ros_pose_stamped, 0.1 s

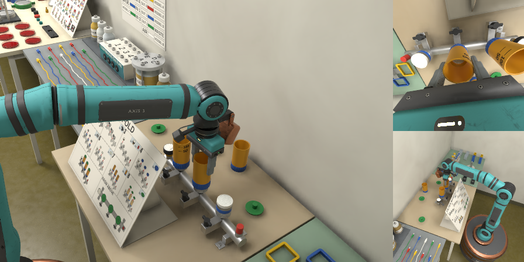R 360 -523 168, 0 1 -100, 64 77 0, 57. Base. Camera -437 -615 901, 79 12 -61, 19 -98 5
pose: {position: {x: 0.3603, y: -0.5227, z: 0.1675}, orientation: {x: -0.341, y: -0.940, z: -0.003, w: 0.001}}
gripper: {position: 0.0569}
base: {forward: 0.0000, left: 0.0000, turn_left: 0.000}

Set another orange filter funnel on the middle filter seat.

pose: {position: {x: 0.3613, y: -0.5236, z: 0.1662}, orientation: {x: -0.604, y: -0.797, z: 0.001, w: 0.003}}
gripper: {position: 0.0529}
base: {forward: 0.0001, left: 0.0000, turn_left: 0.000}
